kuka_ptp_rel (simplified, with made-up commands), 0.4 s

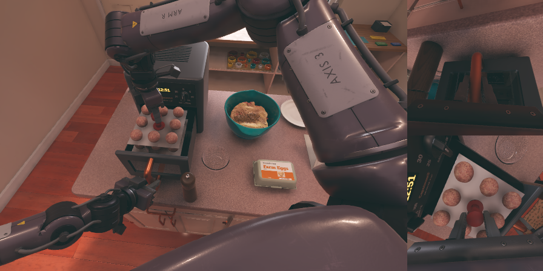R joints 116 5 -128 72 -64 35 62, 576 -50 248, 0 0 -100, -100 -9 0, 32. L joints 74 52 -119 123 -4 -33 78, 423 32 101, 49 -52 -70, 73 69 0, 22. Torso joints 903. Base. Head -23 53. Camera 128 -29 692, 55 -24 -80, -40 -92 0

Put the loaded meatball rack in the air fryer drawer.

R: PTP_REL {A1 -8.16, A2 -0.17, A3 0.36, A4 -2.22, A5 2.27, A6 -6.57, A7 -0.19}
R: GRIP(0.0)
L: PTP_REL {A1 0.17, A2 0.14, A3 0.08, A4 0.25, A5 -0.25, A6 -0.08, A7 0.16}
L: GRIP(0.0)
SET_torso({t1 -1.5})
